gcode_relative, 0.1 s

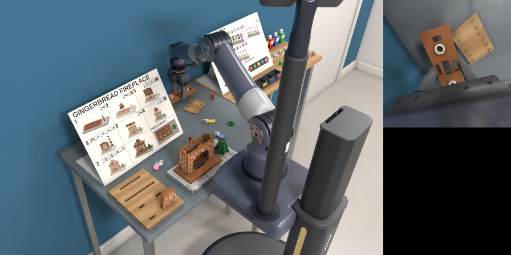R 677 -163 50, 0 0 -100, -100 8 0, 58. Base. Camera -425 840 1060, 55 -54 -63, -70 -71 0

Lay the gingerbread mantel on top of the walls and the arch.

G91 G1 X-17.3 Y5.3 Z12.7 A0.0 B-0.1 C0.2 S52.8
